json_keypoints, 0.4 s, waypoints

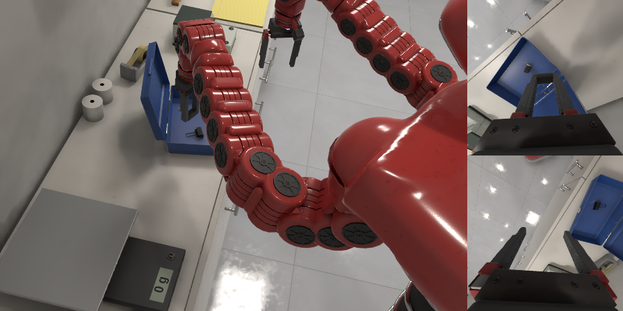R 698 -134 225, 0 0 -100, 38 93 0, 80. L 687 157 161, 2 -3 -100, -28 96 -4, 31. Camera -160 711 1119, 51 -44 -74, -55 -83 11
{"right": {"points": [698.3, -133.8, 344.8, 679.4, -180.1, 224.9, 717.0, -87.5, 224.8]}, "left": {"points": [685.0, 161.0, 280.4, 679.9, 181.3, 159.6, 694.1, 132.5, 161.5]}}

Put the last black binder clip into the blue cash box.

{"right": {"points": [698.6, -134.0, 344.8, 679.6, -180.3, 224.8, 717.2, -87.7, 224.7]}, "left": {"points": [738.0, 91.8, 191.1, 762.8, 97.3, 73.4, 762.0, 77.2, 74.0]}}
